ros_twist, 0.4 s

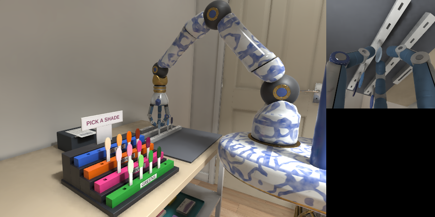R 541 0 87, 1 0 -100, 100 1 1, 22, tips 0 -19 147, 17 10 147, -16 9 147. Base. Camera 28 758 325, 53 -83 -18, -84 -55 3

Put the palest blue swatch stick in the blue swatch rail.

twist: {linear: {x: 0.001, y: 0.000, z: -0.007}, angular: {x: 0.00, y: 0.00, z: 0.00}}
gripper: {position: 0.007}
thumb: {thumb_x: 0.000, thumb_y: 0.015, thumb_z: 0.000}
index: {index_x: -0.011, index_y: -0.005, index_z: 0.000}
middle: {middle_x: 0.013, middle_y: -0.008, middle_z: 0.000}
cmd_vel: {linear: {x: 0.000, y: 0.000}, angular: {z: 0.000}}
